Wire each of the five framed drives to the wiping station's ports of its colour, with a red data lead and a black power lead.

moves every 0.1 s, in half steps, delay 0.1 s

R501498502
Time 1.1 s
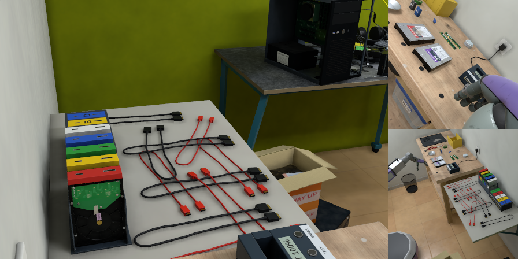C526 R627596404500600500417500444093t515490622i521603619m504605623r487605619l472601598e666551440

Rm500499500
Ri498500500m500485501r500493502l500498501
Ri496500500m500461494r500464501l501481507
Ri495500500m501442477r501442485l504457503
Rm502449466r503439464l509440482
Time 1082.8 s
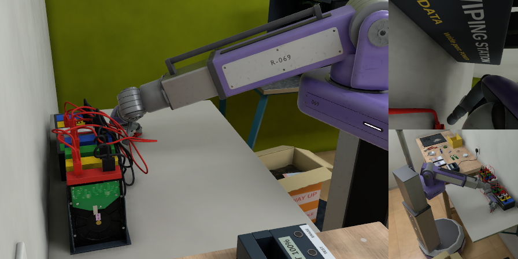C526 R460650550539568562414505550000t515534622i516562622m506536586r491531579l482532570e488602504

R519492489
R517500490
R513504494
R507504497
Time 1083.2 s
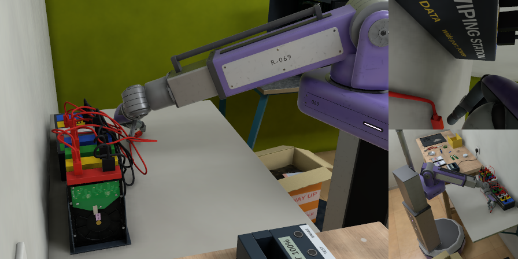C526 R463649548539568562413505550000t515534622i516562622m506536586r491531579l482532570e491601502

hold
hold
hold
R503502501
R503506501
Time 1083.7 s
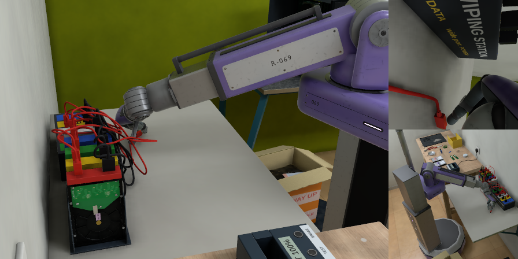C526 R464649547539568562414505550000t515534622i516562622m506536586r491531579l482532570e492601502

R502508499
R500506500
hold
R500502500
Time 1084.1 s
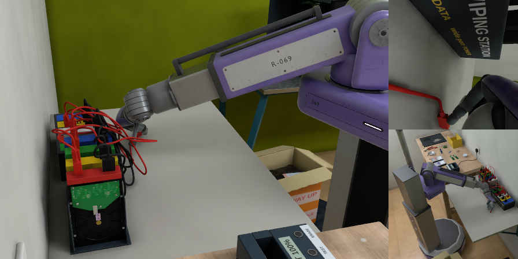C526 R464651547539568562414504550000t515534622i516561622m506536586r491531579l482532570e492602502

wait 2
R498500501
R495500504
R492500506i500501500
R490502507i500501500
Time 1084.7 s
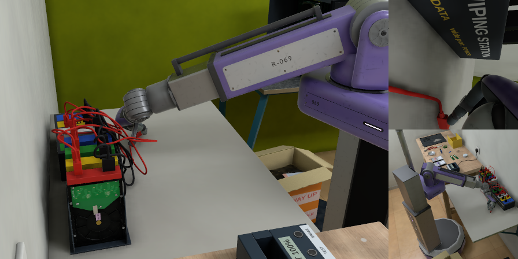C526 R463650548539568562414504550000t515534622i516561622m506536586r491531579l482532570e492602502

R489502505
R489504505
R492504506
R492504506
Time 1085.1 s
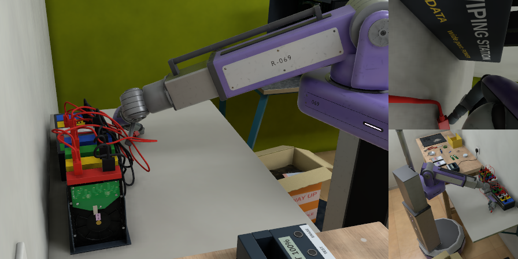C526 R461651549539568562414505550001t515534622i516563622m506536586r491531579l482532570e490603503

R493504503
R493506503i500499500
R493508503
R495506504
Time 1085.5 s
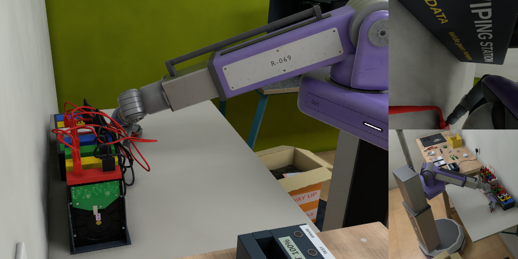C526 R460652550539568562414505550000t515534622i516562622m506536586r491531579l482532570e488604504

R496504502
hold
hold
hold
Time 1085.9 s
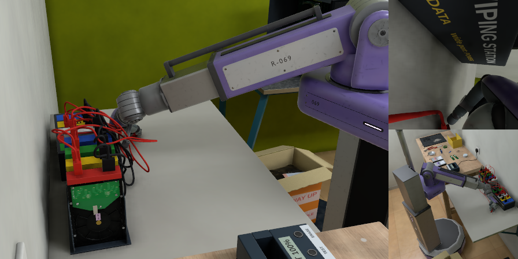C526 R459653550539568562414505550001t514533622i516562622m506536586r491531579l482532570e487605504

Rt502501500
R503496501501500502500
R503488501504500505500t502502499
R505480497506500508500t502502499
R510480493509500514500t501501500
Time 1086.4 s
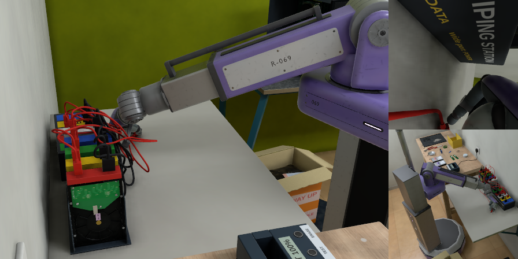C526 R459652550539568562414504550001t515533622i516562622m506536586r491531579l482532570e488604504

R512484492507500514500t500499500
hold
hold
Rt499500500
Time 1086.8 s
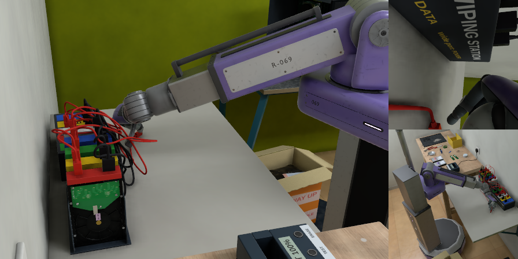C526 R461649549533568565414494550000t516534622i516562622m506536586r491531579l482532570e492603502

hold
hold
hold
R503498501
hold
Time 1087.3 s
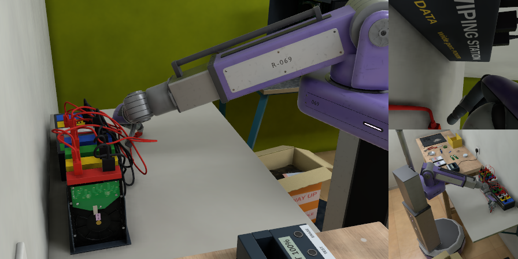C526 R460649549533568565414494550000t515534622i516562622m506536586r491531579l482532570e492604502

R501500502
hold
hold
hold
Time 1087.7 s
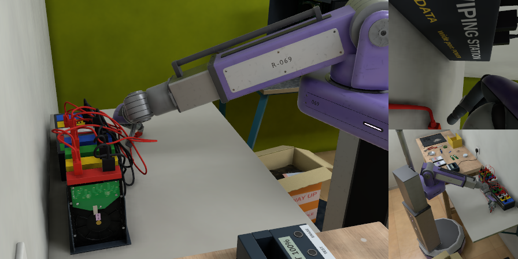C526 R461649549533568565414494550000t515534622i516562622m506536586r491531579l482532570e492604502

R511498495505500506500t500501500i500499500r500500499
R520498491508500512500t501508498i501492498m500500499r500500498l501500499
R523500487509500514500t500501500i500499500m500500501r500500499l500500501
R519504489505500511500t501505499i501494499m499500500r500500499l501500500
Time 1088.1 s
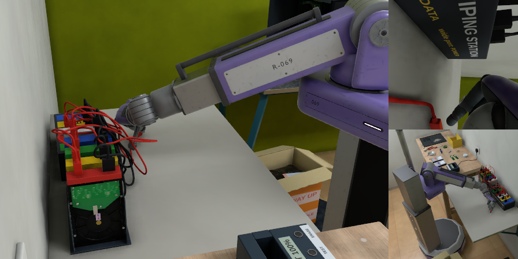C526 R462649549531568567414490550000t515536621i516560622m506536586r491531578l482532570e495605501

R512506492t500497501i500503500m500500501l500500501
R505504497501500502500
hold
hold
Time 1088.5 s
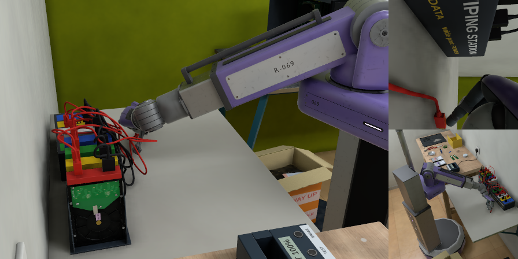C526 R465650547527567569415484549000t515536622i516559622m506536587r491531578l482532570e499606499

hold
R498504501
R496506502
R498508501
R500506500
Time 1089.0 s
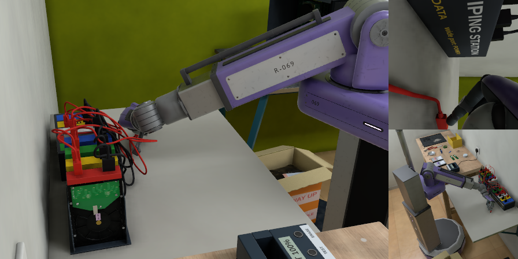C526 R464651548527567569415484549000t515535622i516560622m506536587r491531578l482532570e498607499

hold
hold
R501504502i500499500
R499504503
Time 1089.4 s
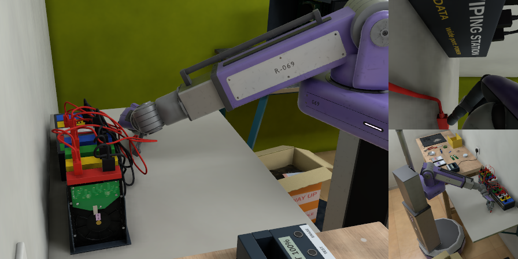C526 R464651547527567569415484549000t515535622i516561622m506536587r491531578l482532570e498608499

R495502504
R492500506
R490500507
R488502508
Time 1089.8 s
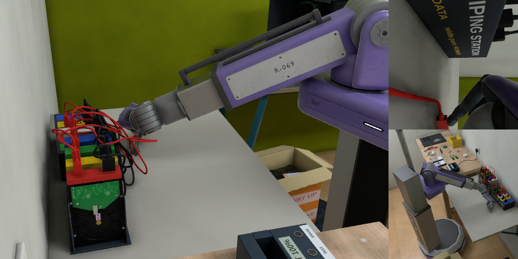C526 R463651548527567569415484549000t515535622i516559622m506536587r491531578l482532570e497608499

R487504506
R489504505
R492506506
R495506504
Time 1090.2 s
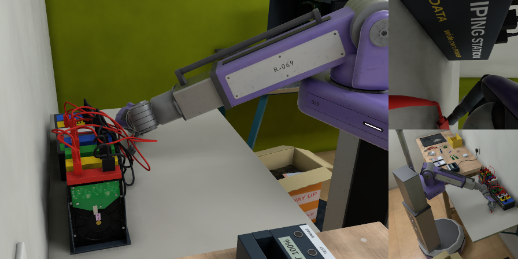C526 R461652549527567569415484549000t515535622i516561622m506536587r491531578l482532570e495608500

R497506504
R498506501
R498506501
R500506500
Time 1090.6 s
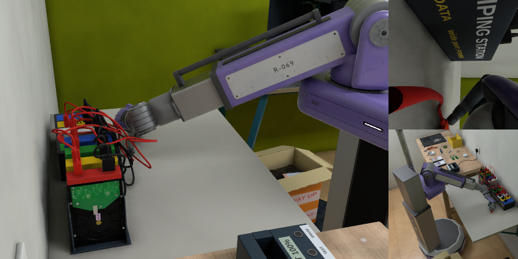C526 R460653550527567569415484549000t515535622i516561622m506536587r491531578l482532570e494609501

Rt500501500i500498499
hold
Rt501504499i501494499m500500499
Rt503516494i503482495m500499497r500499497l501500498
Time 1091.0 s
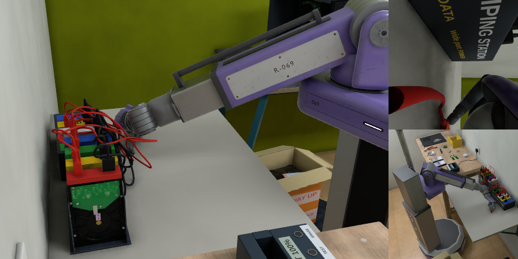C526 R460653550527567569415484549000t514535622i516562622m506536587r491531578l482532570e494610501

Rt505530484i506467486m500498496r500499496l502499496
Rt505530484i506467485m500498496r500499496
R500502500t504522489i504476490m500498496r500499496l502499496
R498506501496500495500t503511496i502487495m500498496r500499496l501499496
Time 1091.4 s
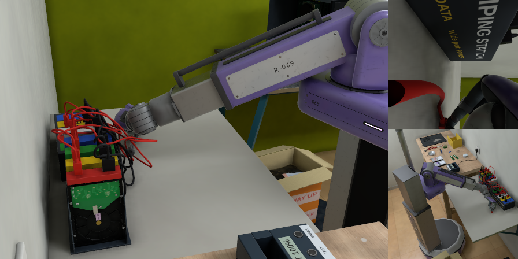C526 R460653550527567569415484549000t513543619i517554620m506535583r492530575l483531566e494610501

R498508501493500490500t503506498i501493497m500499496r500499496l501499496
R496510502491500485500t502502500i500496499m501499496r500499496l501500496
R497512504490500483500t502500501i500499500m501499496r500499496
R497512504491500485500t502498501i500501500m500499496r500499496
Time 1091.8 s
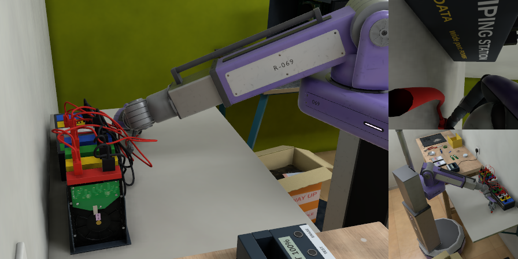C526 R460653550532568566414492550000t513542619i517554620m507535580r492529570l484530561e492608502

R498514501491500485500t502498501m500499496r500500497l500501500
R498516501491500486500t502500501i500499500m500499498r500501499l500501502
R499516503493500490500i500499500m500499501r500501501l500501504
R501516502495500494500t502504500i501496499
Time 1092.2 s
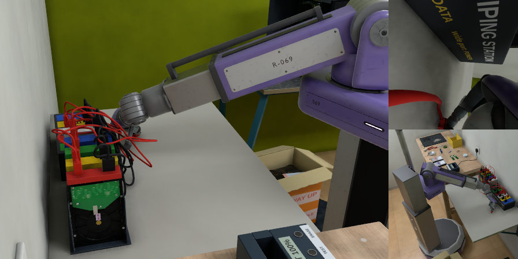C526 R460653550538568563413502550000t514542620i517554620m507534577r492529569l483531560e489606504

Rt502502500i501498499
Ri500499500
Rt501500501m500500502l500500502
Ri500500501m500500503r500500501l500500503
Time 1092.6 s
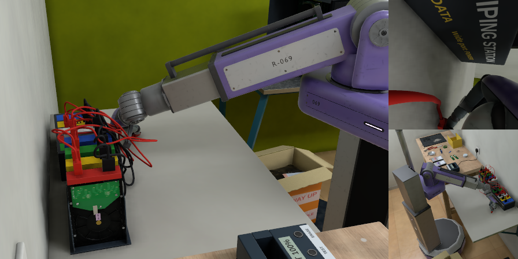C526 R460653550539568563413504550000t514542620i517554620m507534577r492529571l483531562e488605504

R501514502498502501500t501499501i500501500
R501510502502502504500t501496501i499504501m500501505r499501503l500500504
R503510501503500505500t501493501i499506501m500501506r499501503l500501506
R503510501503500507500t501493501i499508502m500502507r500501503
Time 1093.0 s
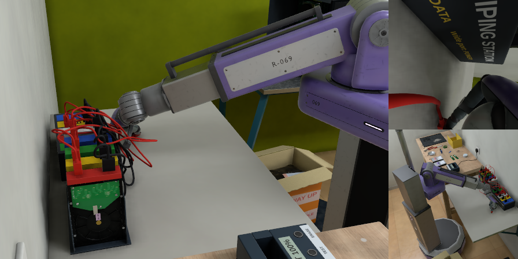C526 R460653550539568563414503550000t514541621i517554620m506534579r492530573l483531565e488605504

Rt502494501i499508502m500501505r500501503l500502504
Ri499509502m500501503l500501502
R499512503t500499500i498510502l500501502
R499514503499500498500i499511502
R499514503497500495500i498512502
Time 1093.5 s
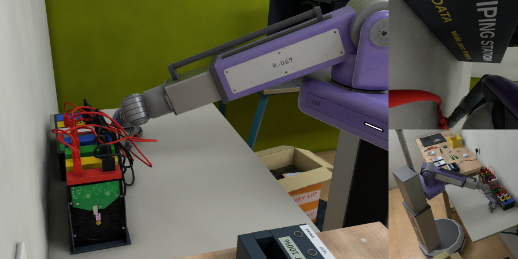C526 R460653550536568564414499550000t515534622i517556621m506536586r491531578l482532570e490606503

R497516504495500494500i498513502
R497516504495500494500i498513502
R497516504495500494500i498514502
Ri498514502
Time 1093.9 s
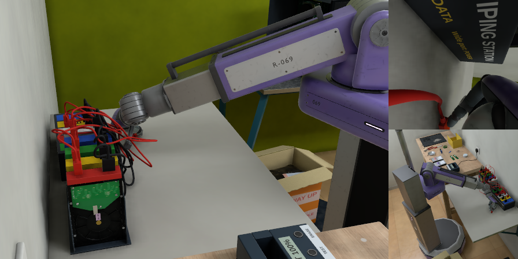C526 R460653550538568563414502550000t515534622i516558621m506536587r491532578l482532570e489605503

Ri498515502
hold
Ri498515501
hold
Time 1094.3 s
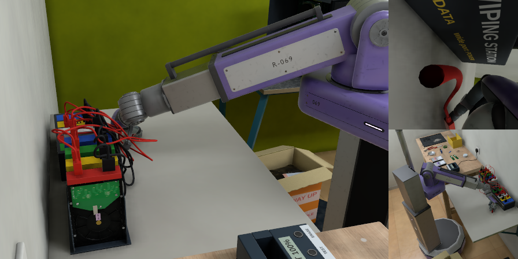C526 R460654550539568562414504550004t514534622i515570623m506536587r491532578l482532570e488605504

Rt501506498i500497500
Rt503520492i503478495m500499497r500499496l501499498
Rt505532484i506463488m500498496l501499496
R501506502t505530482i508458483m500498496r500499496l502499496
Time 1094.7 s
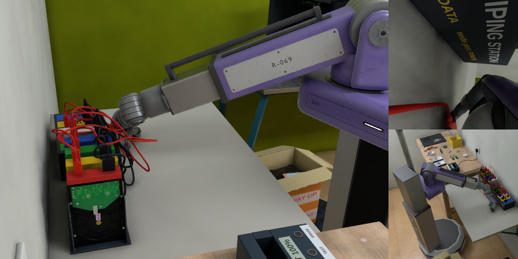C526 R460654550539568562413504550000t515540620i515569623m506536586r491531578l482532570e488606504

Rt504529481i508461481m500498496r500499496l502499496
Rt504528482i507463483m500498496r500499496l502500496
Rt503525485i506467485m500498496r500499496l501499496
Rt503523486i506468487m500498496r500499496l501499496
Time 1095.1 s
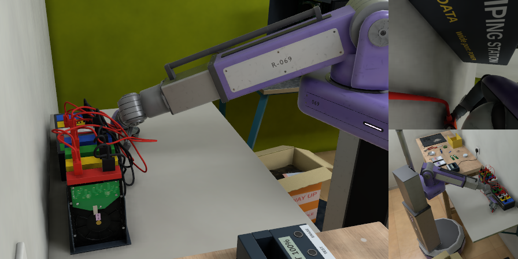C526 R459654550539568563413503550000t517545618i516562622m506536583r492530573l484531563e488606504

Rt502518491i505474491m500499496r500499496l500499496
Rt501514493i504479493m501499496r500499496
Rt500509496i502486496m500499497l500500499
R502500499t500503499i501495499m500499500r500500501l500500501
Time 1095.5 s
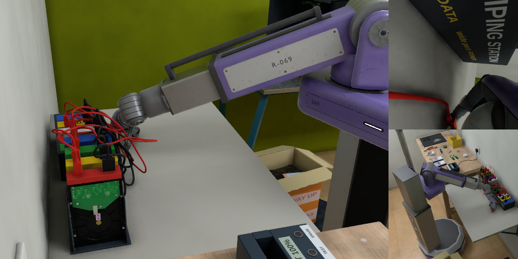C526 R459654550539568562414503550000t517544619i516563622m506535580r492529568l483530559e488606504

R504494498500500500500t500500499i500499500m500500502r500501502l500500502
R504488498t500500499i500501500
R502482499501500502500t500500499
R502478499503500507500t500499500
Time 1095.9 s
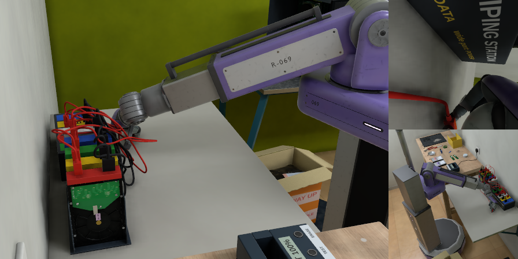C526 R460653550539568563413503550000t517543619i515565623m506535581r492529570l483530560e488605504

R505476497506500513500
R505484497505500511500
Rt500501500
R500498500
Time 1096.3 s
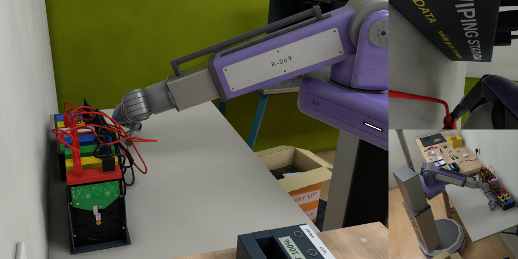C526 R460649550534568564413496550000t517541619i515565623m506535581r492529570l483530560e491603503

hold
hold
hold
R509500496506500508500t498493503i500497500m500501506r499502508l499503510
R518500491509500515500t499498501i501493499m500501505r499502507
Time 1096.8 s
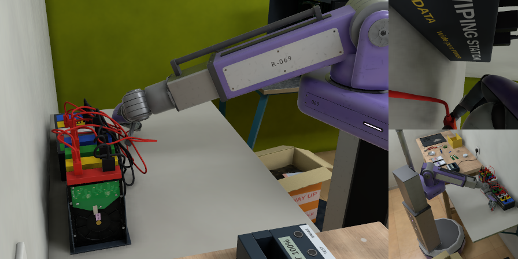C526 R460649550535568565414496550000t517542619i515565623m506535581r492529570l483530560e491603502

R521502488510500517500t501510496i503483495m500500501r500501502l500502505
R519504489506500513500t499496501i500499500m500501502r500500501l500501502
R512506492t499494502r500500501l500500502
R505504497501500502500
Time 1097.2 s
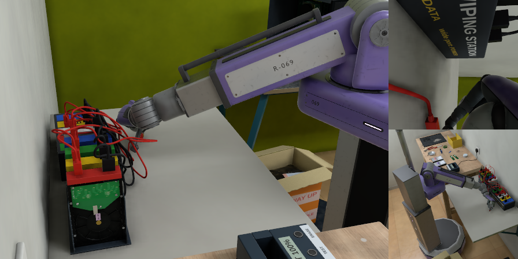C526 R463649548528567568414485550000t516542619i517555620m506536585r491531577l482532568e497606499

hold
hold
hold
R501498493500504500500
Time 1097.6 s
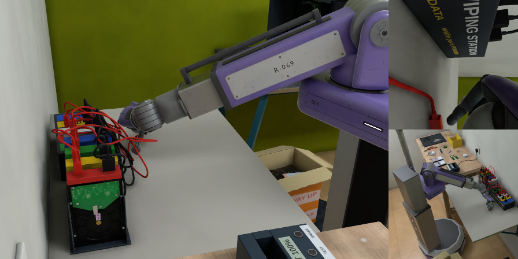C526 R464650547527567569415484549000t515535622i516561622m506536587r491531579l482532570e498607499

R502498486500508500500
R503498483500510500500
R503498483500510500500
R502498481500510500500
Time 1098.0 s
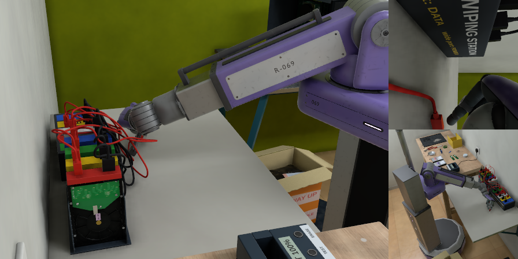C526 R464650545531567567417484554000t515535622i516561622m506536587r491531579l482532570e497607497

R501498484500510500500
R502500490500508500500
hold
hold
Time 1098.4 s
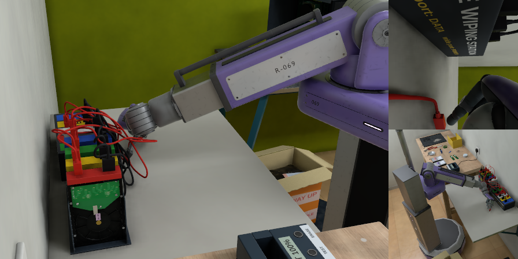C526 R465650542534567566420484558000t515535622i516561622m506536587r491531579l482532570e494607494

R500500500
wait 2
R500502500
R502506499
R502508499
R500506500
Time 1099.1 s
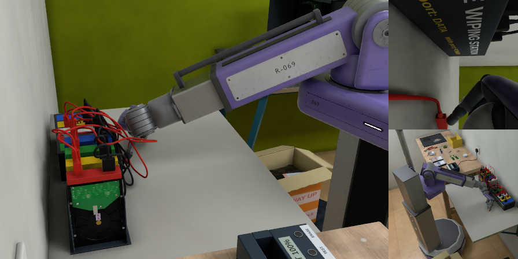C526 R465651542534567565420484558000t515535622i516561622m506536587r491531579l482532570e494607494

R496504502
R494502505
R492500506
R490500507
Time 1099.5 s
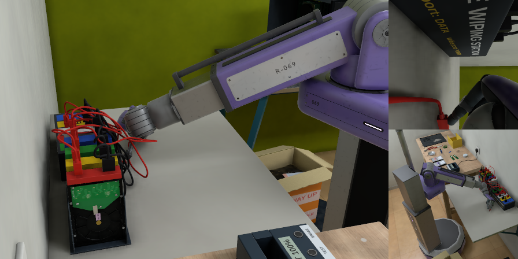C526 R464651543534567566420484558000t515535622i516561622m506536587r491531579l482532570e493608494

R488502508
R489504510
R493504508
R495504504
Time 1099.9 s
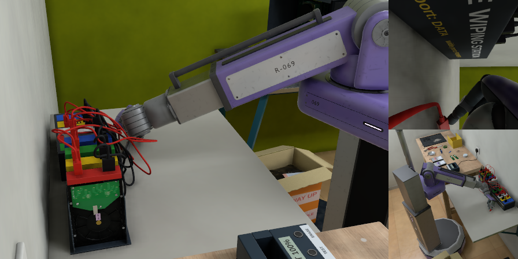C526 R462651544534567566420484558000t515535622i516562622m506536587r491531579l482532570e491608495

R497506504i500498500
R497506504
R499506503
R498506501i500498500
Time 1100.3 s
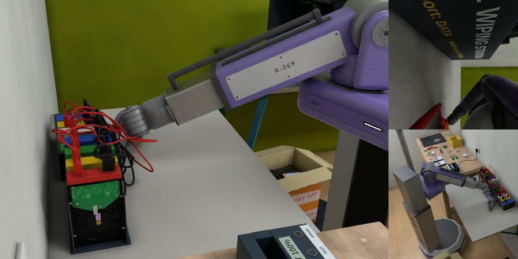C526 R461653545535567565420484558000t515535622i516561622m506536587r491531579l482532570e490609496

hold
R500502500
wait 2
R500502500498500496500
R500504500494500492500
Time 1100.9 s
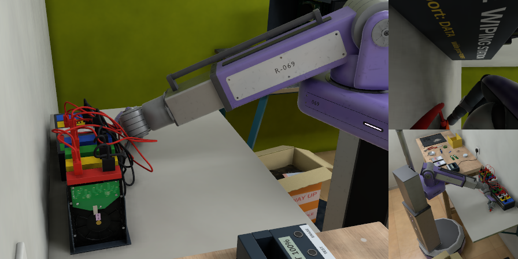C526 R461653545535567565420484558000t514534622i516561622m506536587r491531579l482532570e490610496

R499504503490500489500t502500500
R499504503490500487500
R498504501491500486500
R498506501491500486500
